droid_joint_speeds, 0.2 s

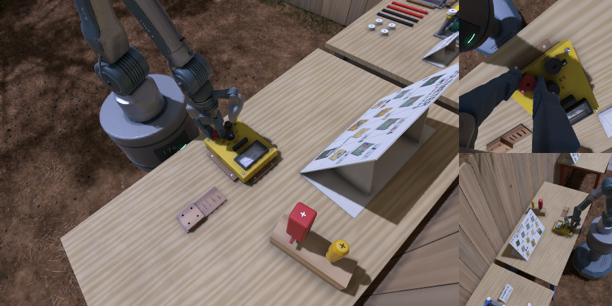R joints -21 8 145 9 20 63, 333 134 57, 9 9 -99, 76 64 13, 26. Torso joints 100. Base. Camera 791 -86 697, -49 25 -84, 62 78 -13

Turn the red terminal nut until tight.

[-0.03, -0.01, 0.02, -0.13, -0.04, 0.54, 0.82, 0.000, 0.000, 0.000, 0.00]
